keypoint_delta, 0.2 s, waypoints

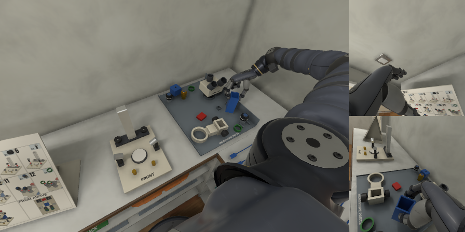R 281 514 541, -10 94 -33, -96 0 29, 31, tips 15 23 124, 24 69 126, 7 70 125, -10 42 56, -22 42 51. L -475 200 176, 0 100 0, 65 0 -76, 96, tips 15 12 123, 21 -106 124, 4 -106 125, -13 -107 122, -28 -104 102. Base. Head -40 50. Camera 644, 0 77 64, 100 0 0

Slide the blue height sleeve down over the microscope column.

R387440457469500504503500508t502523493i498487497m499489496r500500500l501499501 L500501499 B500500500 E500499
